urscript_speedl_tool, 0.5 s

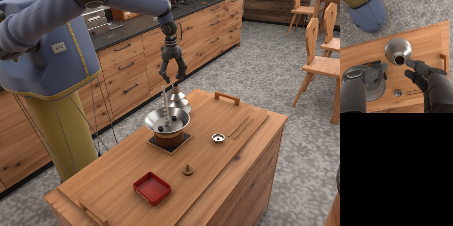R -29 610 1249, 0 100 -1, 84 0 55, 44, tips 0 -34 177, 15 32 178, -15 33 178. Base. Camera 863, -4 55 83, 100 8 0

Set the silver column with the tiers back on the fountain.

speedl(in_tool([0.012, 0.011, 0.016, 0.00, 0.01, 0.00]), a=5)
rq_move(181)
set_thumb([0.000, 0.000, 0.000])
set_index([0.000, 0.000, 0.000])
set_middle([0.000, 0.000, 0.000])
set_base([0.000, 0.000, 0.000])
